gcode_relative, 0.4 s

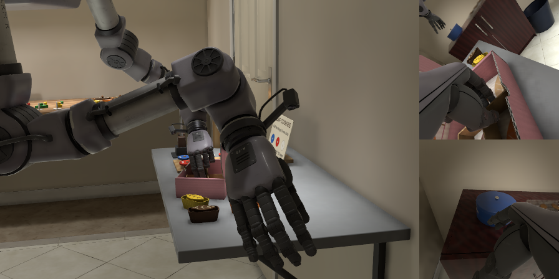R 479 -304 991, 50 -7 -86, -11 -99 2, 96, tips 15 -12 123, 26 105 124, 5 106 125, -16 106 122, -40 102 103. L 256 527 815, 20 -7 -98, -5 100 -8, 12, tips 15 -33 125, 22 -60 125, 5 -60 125, -11 -40 63, -27 -38 57. Base. Camera 421 -911 1247, -9 97 -21, 100 9 -3

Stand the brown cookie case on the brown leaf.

T2 G91 G1 X0.0 Y0.3 Z6.9 A0.0 B0.0 C0.0 S12.1
T2 M100 (ring) 0.2 0.7 2.3
T2 M100 (little) 0.3 0.1 1.5
